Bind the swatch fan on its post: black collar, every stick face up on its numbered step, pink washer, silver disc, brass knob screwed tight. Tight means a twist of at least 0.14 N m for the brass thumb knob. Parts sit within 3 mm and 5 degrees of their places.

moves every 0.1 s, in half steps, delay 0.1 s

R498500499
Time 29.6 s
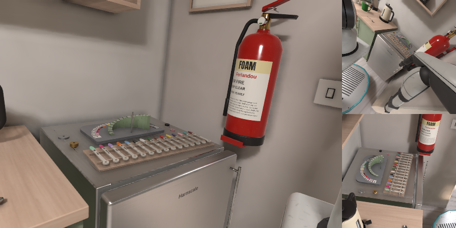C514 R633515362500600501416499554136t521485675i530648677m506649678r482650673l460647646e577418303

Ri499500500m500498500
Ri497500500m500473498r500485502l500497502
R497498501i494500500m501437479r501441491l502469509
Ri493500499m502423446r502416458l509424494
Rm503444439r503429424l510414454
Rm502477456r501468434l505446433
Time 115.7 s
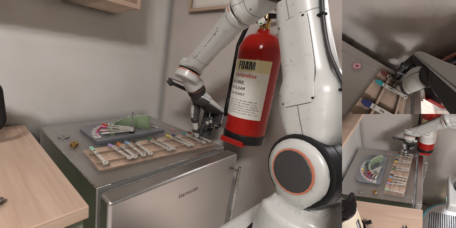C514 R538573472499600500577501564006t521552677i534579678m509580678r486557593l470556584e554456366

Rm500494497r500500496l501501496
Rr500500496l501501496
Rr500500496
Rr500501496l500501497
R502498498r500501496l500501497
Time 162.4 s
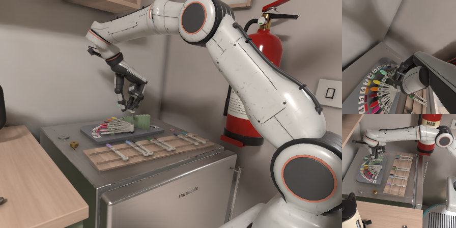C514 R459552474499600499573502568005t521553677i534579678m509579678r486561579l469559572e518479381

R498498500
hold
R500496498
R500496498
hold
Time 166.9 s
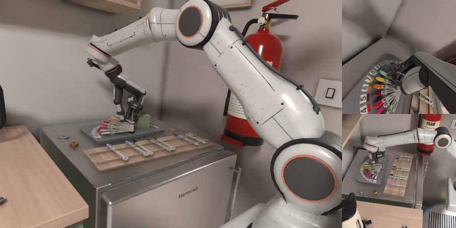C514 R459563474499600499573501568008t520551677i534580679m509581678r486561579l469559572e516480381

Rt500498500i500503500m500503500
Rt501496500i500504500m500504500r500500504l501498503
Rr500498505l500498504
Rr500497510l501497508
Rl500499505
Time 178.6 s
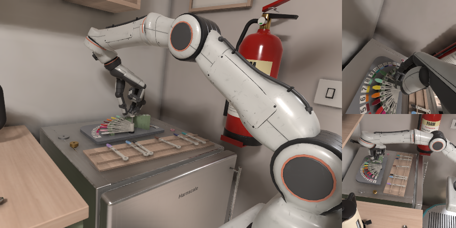C514 R461558475499600499586501551005t521554676i533579678m509580677r486561580l469559572e513487386

R502510498
R502512500
R502512500
R502512498
R502510498
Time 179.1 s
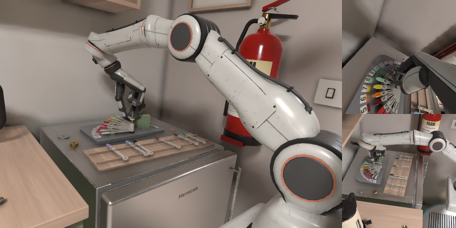C514 R461561475499600499586501551005t521554676i533579678m509580677r486561580l469559572e513488386

R502506498
hold
hold
R502498500
hold
Rt501507498i499496498m500497499
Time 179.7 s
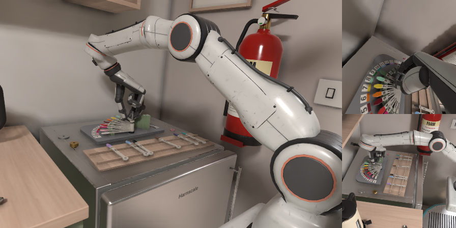C514 R461562475499600499586501551005t521554676i533579678m509580677r486561579l469559572e513488386

Rt501500500i500499500m500499500
Rt500499500i500501500m500501500
Rt500499500i500502500m500502500
Rt500499500i500503500m500503500
Rt500498500i500503500m500503500
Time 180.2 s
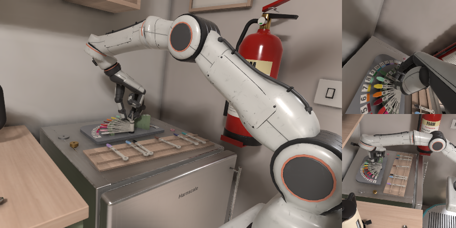C514 R461562475499600499586501551009t521551677i533582678m509582678r486561579l469559572e513488386

Rt500497500i500503500
Rr500499501l500499501
Rr500497504l501498505
Rr500498504l500498504
Rm500501500r500498509l501498508
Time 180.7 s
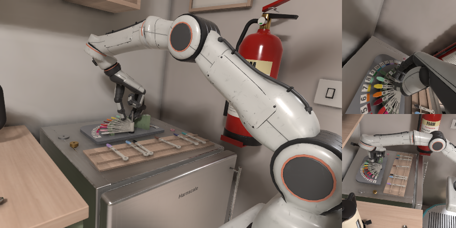C514 R461562475499600499586501551015t521548677i533585678m509584678r486559583l469557576e513488386

Rr500500506l501499505
Rt501499500i501500500r500499504l501500504
R502496498r500500503l500500502
R502490498r500500503l500500502
R502480498r500500503l500500502
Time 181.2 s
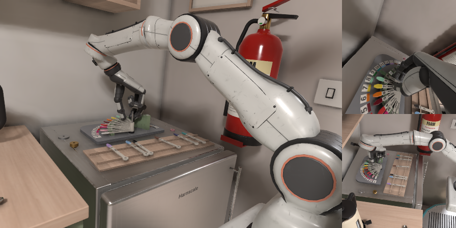C514 R461562475499600499586501551016t521548677i534585678m509585678r486558591l469556582e513488386

R504460500r500500502l501500502
R504436500r500499502
R525428497500498500500l501499501
R561442491500496500500
R592466489500492500500
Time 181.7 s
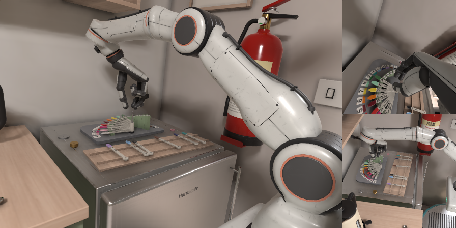C514 R467548475499600500585501552016t522548677i534585678m509585678r486557594l470556584e518480383

R606486486500490500500
R613502485500492498500
R617516483500492498500
R619526484500490498500t500501500
R621534484500490498500t500505499i499498500m500498500r500500499l500500499
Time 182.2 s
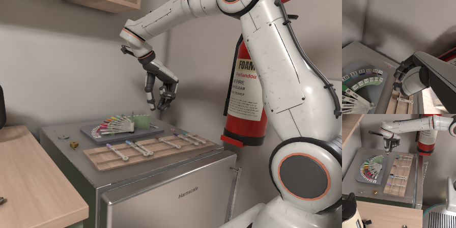C514 R497549471499600500580501560016t522548677i534585678m509585678r486557594l470555584e539461370

R623540482500492498500t500502500i500499500r500500501l500500501
R617542483500492498500t500505499i499498499m500498499r500500499l500500499
R615544483500492498500t500499500i501500500m500499500r500500501l500500501
R592542487500494498500i500500501
R572540490500494498500i500501501m500500501
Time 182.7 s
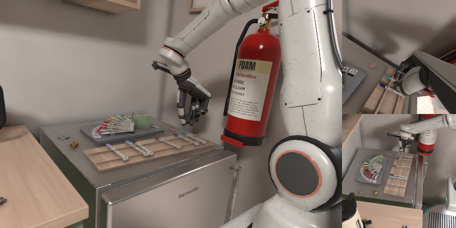C514 R527561467498600500575502566011t522551676i534583678m509583678r486557594l469555585e554454360

R541534495
R514524498
R502512498
R500502500
hold
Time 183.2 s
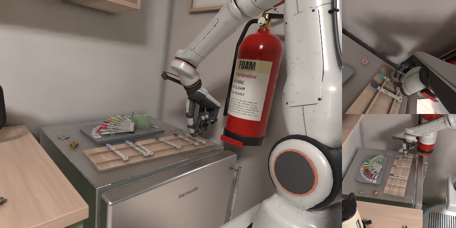C514 R532567467499600500574501568012t522550676i533584678m509583678r486557594l469555585e555454360

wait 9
R500500498
hold
hold
hold
R498504498
R498512498
R498518498500502500500
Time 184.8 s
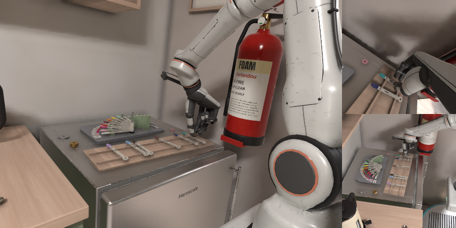C514 R532568467499600500574501568012t522550676i533584678m509583678r486557594l469555585e554454361

R498522498
R500520498
R502514498t500502501i500496500m500497500
R502506498t500504501i500494500m500494500
R500502498t500504500i500494499
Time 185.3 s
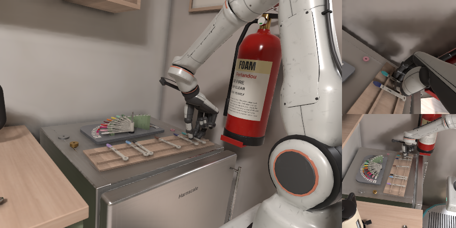C514 R531573466499600500574501567010t522550677i533582679m509582678r486557594l469555585e553455363

Rt500501499i500493499m500494499
Rt500506498i500497499m499498498r500500499l501500499
Rt501511497i499496499m499497498r500500496l501501496
Rt501516495i499496498m499496497
Rr500500496l501501496
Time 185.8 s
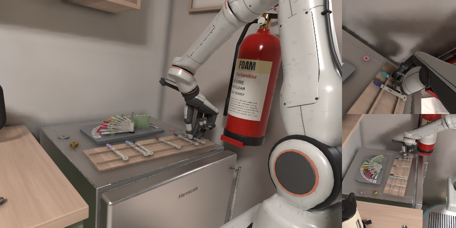C514 R531573466499600500574501567006t521552677i534578678m509579678r486557592l470556583e553455363

R502500500t502514496i499494498m500494497r500500496l501501496
Rr500500496
Rr500501496l500501497
R502498498r500501496l500501497
R502490498
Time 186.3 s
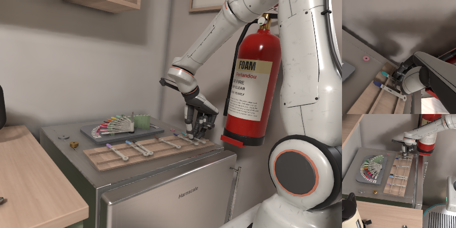C514 R531573466499600500574501567005t521553677i534578678m509579678r486557586l470558577e553455363

R500476498r499501496l500501497
R490456501502502500500
R475438503502504500500t501513496i498493497r499501497l500501497
R451428508500508500500
R426422512498512500500r500502498
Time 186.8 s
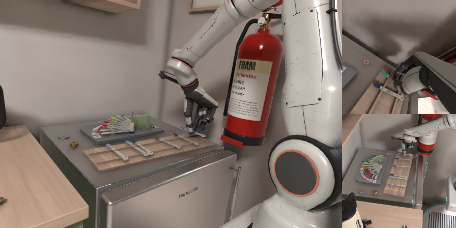C514 R528563467499600501576500565005t521553677i534578678m509579678r486558581l469559573e553454361

R412424516498516500500
R403430517498516500500
R391450517498518500500
R385476517498518502500
R383494519500518502500
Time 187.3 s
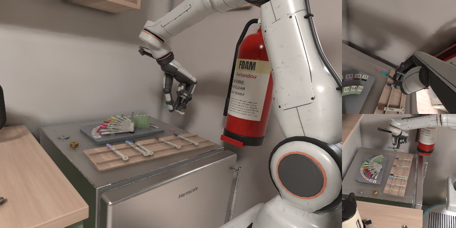C514 R502546471500600500585500553005t521553677i534578678m509579678r486560580l469559572e538462372

R387500519500518502500
R404504515500516502500
R416502514500512502500
R426500513500512502500
R438504511500510502500
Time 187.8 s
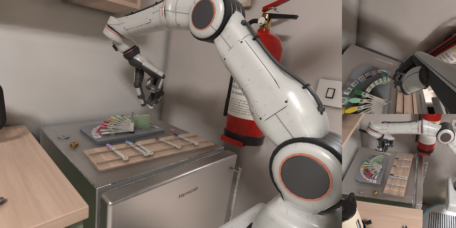C514 R475545475500600500592500539005t521553677i534578678m509579678r486560580l469559572e518482386

R449510508500508502500
R457512507500506502500
R467514506500504502500
R481520504500502502500
R496520502
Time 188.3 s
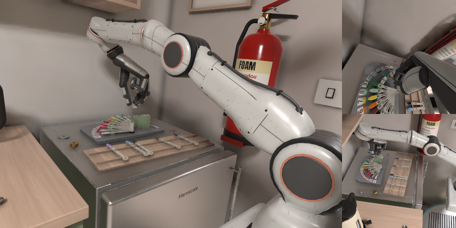C514 R463548477500600499594500533005t521553677i534578678m509579678r486560580l469559572e508501392

R502510498500500502500
hold
hold
hold
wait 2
Rt503513496r499501499
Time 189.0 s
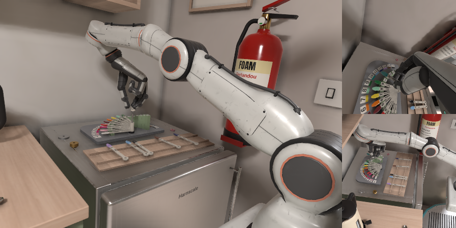C514 R463550477499600499594501533005t521553677i534578678m509579678r486560580l469559572e509500392

hold
hold
hold
hold
R504498498
hold
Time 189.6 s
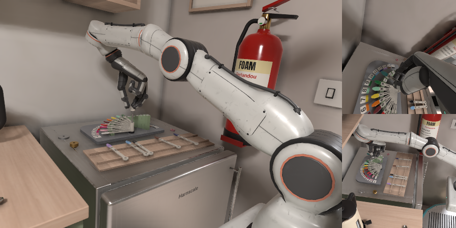C514 R463550477499600499594501533005t522553677i534578678m509579678r485560579l469559572e509500392

hold
hold
R504502498500502500500t502515495m499493497r500501500
R506504499t502516495i498492497m499492497
R506506499
R506504499
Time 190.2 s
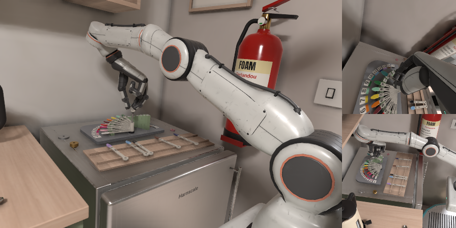C514 R463551477499600499595501532004t522553677i534579678m509579678r486561579l469559572e509499392

R502504498
R500502500
hold
R504500500
hold
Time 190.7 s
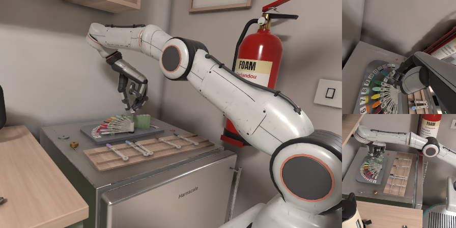C514 R463552478499600499595501532004t522553677i534579678m509578678r486561579l469559572e509500392

hold
R500498500
hold
R502500500
hold
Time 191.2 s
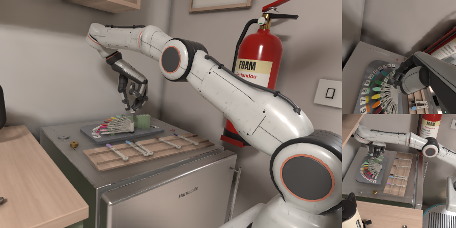C514 R463552478499600499595501532004t522553677i533578678m509579678r486561579l469559572e509500393

hold
R502498500
hold
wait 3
R502498498
R502498496
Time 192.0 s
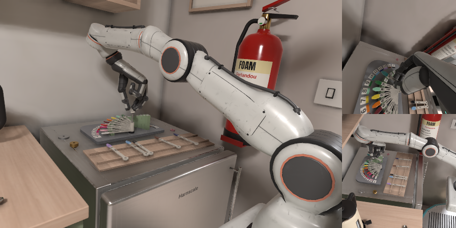C514 R463552478499600499595501532004t521553677i533578678m509579678r486561579l469559572e509501393

R502500496
R502504498
R502508498
R502510498
R502510498
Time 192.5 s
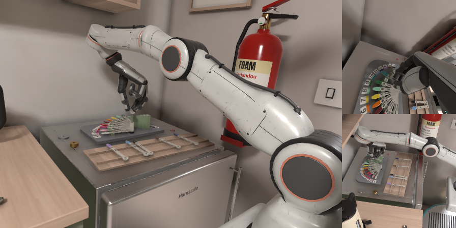C514 R463554478499600499595501532004t522553677i533578678m509578678r486561579l469559572e509500392

R502510498
R504510498
R502510500
R502510500
R502512498t501516495
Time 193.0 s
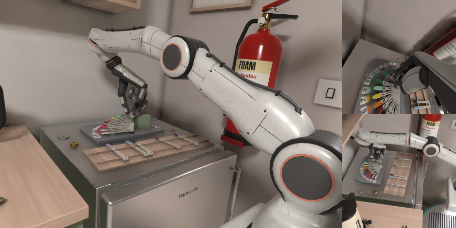C514 R463557478499600499595501532004t522553677i533578678m509579678r486561579l469559572e509499392

R504510498
R502510498
R502510498
R502510498
hold
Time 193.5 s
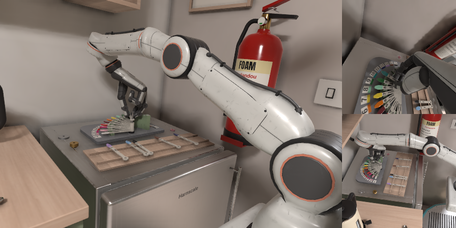C514 R463561478499600499595501532004t521553677i533578678m509579678r486561579l469559572e510498392

R502500500
hold
hold
hold
hold
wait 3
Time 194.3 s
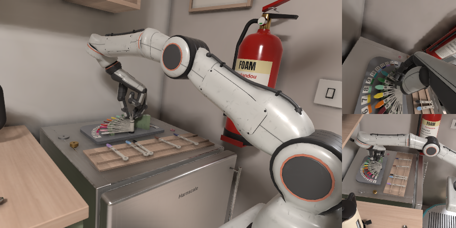C514 R463561478499600499595501532004t521553677i533578678m509579678r486561579l469559572e509499392

Rt501511497i499495498m500495498
Rt500502500i500499500m500499500
Rt500499500i500501500m500501500l500500501
Rt500499500i500502500m500502500l500500501
R502498498t500498500i500502500l501500500
Rt500498500i500503500m500503500l501500500
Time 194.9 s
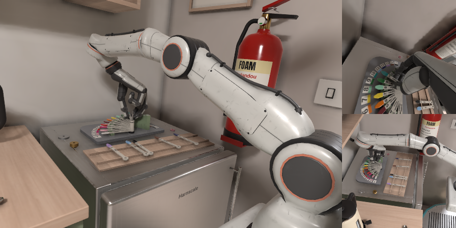C514 R463561478499600499595501532009t521550677i534581678m509581678r486561580l469559573e509499392

Rt500496500i500505500m500505500r500499502l500499502
Rt500496499r500500505l501496504
Rt500498499i500505500r500499506l501498504
Rr501495507l501498507
Rt500501500r500496506l501499506
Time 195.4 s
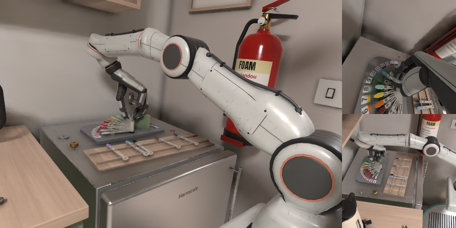C514 R463561478499600499595501532017t521547676i533585677m509586678r486559586l469556578e509499392

Ri501503501r500499506l501499505
Rr500501505
Rr500500503l500500503
R504494500r500500502
R504482500
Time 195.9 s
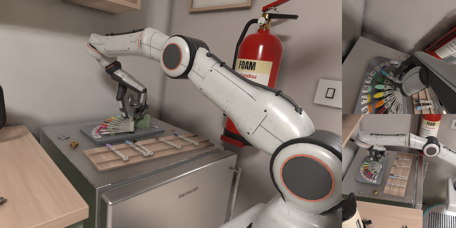C514 R463561477499600499595501532016t521547676i533585678m509586678r486557593l469555584e509499392

R504464500
R504440498500498500500l501500500
R503432494500494500500i500498500
R503450488500484500500
R506474485498474498500
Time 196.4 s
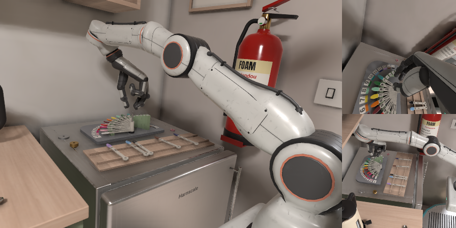C514 R463548477499600499593501538017t521547676i534586678m509586678r486557594l470555585e511495390

R508484483500468500500
R506484481500468500500
R507486477500462500500
R507492473500452500500
R510496469502448500500
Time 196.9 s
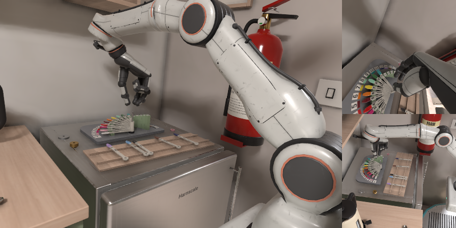C514 R465545471501600498574501568017t521547676i534585678m509586678r486557594l470555585e521474378

R512498465502440502500
R513500459500430502500
R515498455500422502500
R514498453502420502500
R516500453502418502500
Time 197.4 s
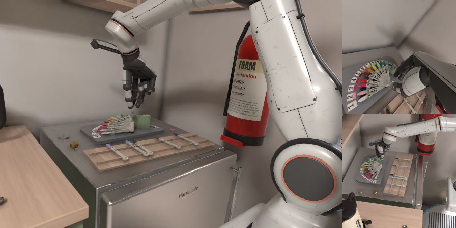C514 R468546461501600499516501599017t521547676i534585678m509586678r486557594l470555585e541457361

R515500455500422502500
R515504457500426502500
R512504465500440502500
R511506471500450502500
R509508473498452504500
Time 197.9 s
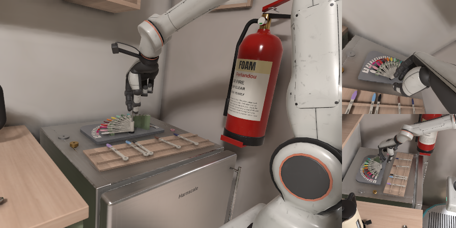C514 R470547451502600501455500589017t521547676i534585678m509586678r486557594l470555585e555451350

R509510475498454504500
R509510479498458502500
R509510477498458502500
R509508477498458502500
R509510477498456502500
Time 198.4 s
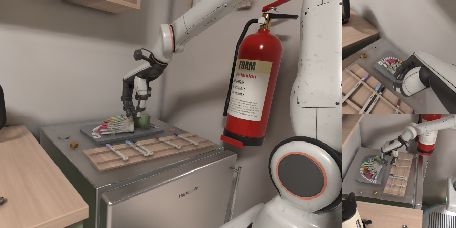C514 R472550444501600501423500564017t521547676i534585678m509586678r486557594l470555585e559451349

R509512475498454502500
R509512475498454502500
R509512473498452504500
R509514471498446502500
R510516467496438502500t500501500i500498500m500498499
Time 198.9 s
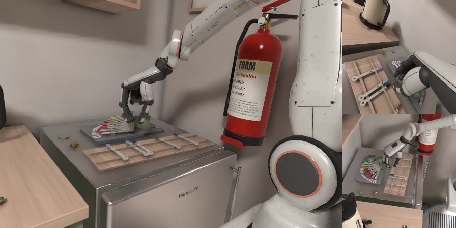C514 R475554437500600502403499523017t521547676i534585678m509586678r486557594l470555585e558451352

R510520463496432502500t501502500
R513522459496422502500t501500500
R513522457496418500500t500502499i499498499m500499499
R513522457494420499500t500507498i499496499m500496499r500500497l500501497
R512524463494430499500t500499500i500499500m500501500r499500500l501500500
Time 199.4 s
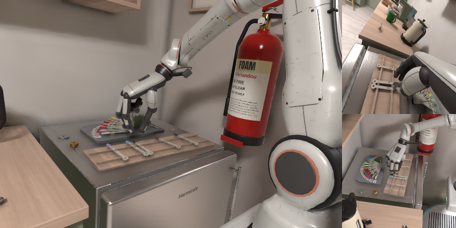C514 R477560426498600502411499454010t521551676i533582678m509583677r486557593l470556584e553455363

R509528471494444497500t500503500i500499500m500499500r500500499l500500499
R506528481494464497500t500497501i500503500m500502501r500500502l500499502
R503526490496484498500t500499501i500502500l500500501
R502516496
R502508498
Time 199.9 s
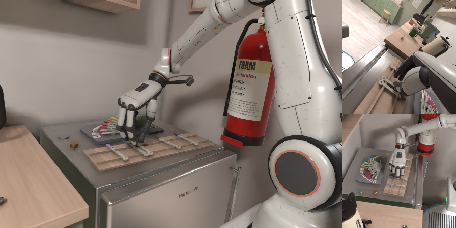C514 R479566422499600500428499431012t521550676i533583678m509583678r486557594l470555585e548458370

hold
hold
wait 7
R500498500
hold
hold
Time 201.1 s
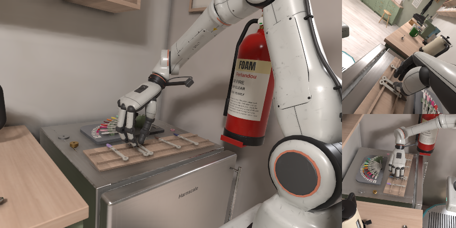C514 R478567422499600499428499431012t521550677i533583678m509583678r486557594l470555585e548458370

hold
R500506498500504502500
R500512500500510502500
R502516500500508500500
R502514500
R502510498
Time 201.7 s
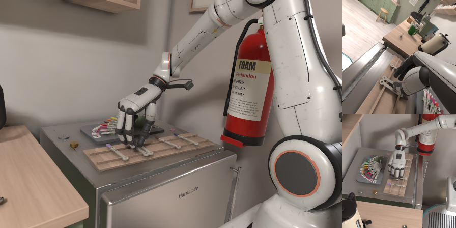C514 R478570422499600499424498435012t521550677i533583678m509583678r486557594l470555585e547459371

hold
R502498500
R504500500
R506500503
R507498505
